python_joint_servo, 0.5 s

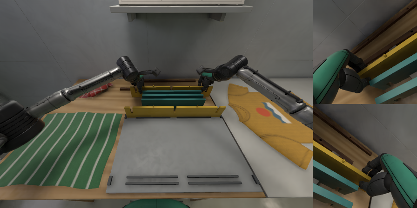R joints 71 50 -52 94 47 -68 37, 660 -249 844, 7 1 -100, 100 1 7, 4, tips 14 37 124, 22 56 125, 1 56 125, -10 41 57, -21 41 52. L joints 85 32 -71 91 40 -75 57, 657 86 838, 6 0 -100, -100 0 -6, 4, tips 14 -36 124, 22 -55 125, 3 -55 125, -10 -41 57, -21 -41 52. Torso joints 157. Base. Head 0 31. Camera 195 0 1198, 70 0 -71, 0 -100 0
right.servo_j([1.244, 0.873, -0.908, 1.646, 0.819, -1.194, 0.640])
right.gripper.move(0.004)
right.move_thumb(0.014, 0.037, 0.124)
right.move_index(0.022, 0.056, 0.125)
right.move_middle(0.001, 0.056, 0.125)
right.move_ring(-0.010, 0.041, 0.057)
right.move_little(-0.021, 0.041, 0.052)
left.servo_j([1.475, 0.558, -1.240, 1.586, 0.702, -1.308, 0.995])
left.gripper.move(0.004)
left.move_thumb(0.014, -0.036, 0.124)
left.move_index(0.022, -0.055, 0.125)
left.move_middle(0.003, -0.055, 0.125)
left.move_ring(-0.010, -0.041, 0.057)
left.move_little(-0.021, -0.041, 0.052)
torso.move(0.157)
base.move(0.000, 0.000, 0.000)
head.move(0.001, 0.549)

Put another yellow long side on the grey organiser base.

right.servo_j([1.371, 0.882, -0.832, 1.702, 0.909, -1.386, 0.613])
right.gripper.move(0.000)
right.move_thumb(0.017, 0.066, 0.110)
right.move_index(0.021, 0.043, 0.119)
right.move_middle(0.005, 0.039, 0.115)
right.move_ring(-0.010, 0.042, 0.056)
right.move_little(-0.021, 0.042, 0.052)
left.servo_j([1.593, 0.561, -1.151, 1.644, 0.809, -1.477, 0.952])
left.gripper.move(0.000)
left.move_thumb(0.017, -0.066, 0.111)
left.move_index(0.020, -0.039, 0.118)
left.move_middle(0.005, -0.041, 0.117)
left.move_ring(-0.010, -0.042, 0.057)
left.move_little(-0.022, -0.042, 0.051)
torso.move(0.158)
head.move(0.000, 0.547)
